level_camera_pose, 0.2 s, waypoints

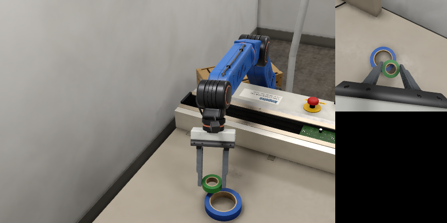R 58 888 858, -8 90 -42, -98 0 19, 61. Camera 955, -5 58 81, 100 9 0
R515722465492590458402500519061

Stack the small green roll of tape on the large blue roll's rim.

R515723464492590457402500519051
